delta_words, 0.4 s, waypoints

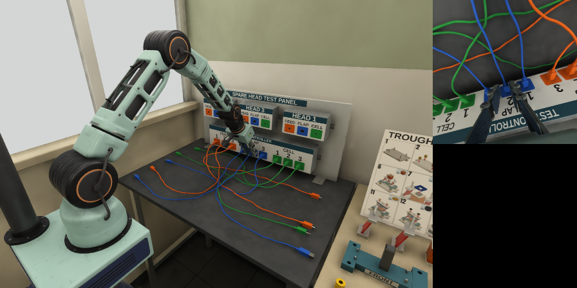R 140 489 982, 36 82 45, -77 -1 64, 25. Base. Camera 570, -1 41 91, 100 3 0

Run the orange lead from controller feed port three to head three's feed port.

R left 3 up 34 near 49 cw 14 B500500500
